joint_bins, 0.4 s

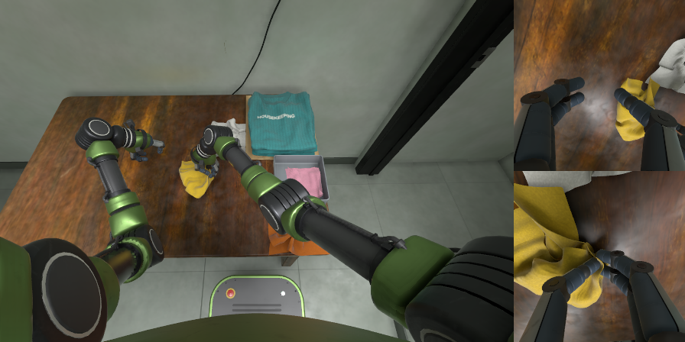R joints -35 39 42 36 -63 114, 566 192 31, -3 -2 -100, 0 -100 2, 0, tips 0 -7 145, 12 5 146, -12 4 147. L joints 28 18 92 45 -98 89, 591 393 132, 25 3 -97, 35 -94 6, 40, tips 0 29 145, 12 -28 147, -12 -28 146. Torso joints 621. Base. Head 0 60. Camera 101 2 859, 50 0 -87, 0 -100 0

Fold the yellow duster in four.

131 110 163 122 115 137 0 128 128 128 128 128 128 128 128 128 126 127 129 129 126 126 80 128 128 128 128 128 128 128 128 128 128 128 128 128 128 128
